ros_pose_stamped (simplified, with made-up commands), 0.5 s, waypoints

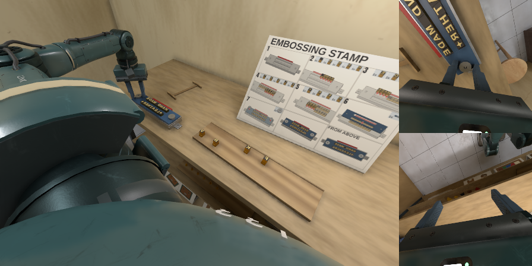R 260 -404 257, 0 0 -100, 0 100 0, 110. L 273 683 45, -1 0 -100, -83 55 1, 34. Base. Head 49 47. Camera 81 61 442, 45 52 -73, 76 -65 0
right_pose: {position: {x: 0.2596, y: -0.4043, z: 0.2567}, orientation: {x: 0.000, y: -1.000, z: 0.000, w: 0.000}}
right_gripper: {position: 0.1100}
left_pose: {position: {x: 0.2727, y: 0.6831, z: 0.0448}, orientation: {x: 0.473, y: -0.881, z: -0.002, w: 0.004}}
left_gripper: {position: 0.0343}
base: {forward: 0.0000, left: 0.0000, turn_left: 0.000}
head: {pan: 0.861, tilt: 0.817}

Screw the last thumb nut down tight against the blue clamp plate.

right_pose: {position: {x: 0.2599, y: -0.4044, z: 0.2570}, orientation: {x: 0.000, y: -1.000, z: 0.000, w: 0.000}}
left_pose: {position: {x: 0.2732, y: 0.6828, z: 0.0449}, orientation: {x: 0.846, y: -0.533, z: -0.006, w: 0.004}}
base: {forward: -0.0001, left: 0.0001, turn_left: 0.000}
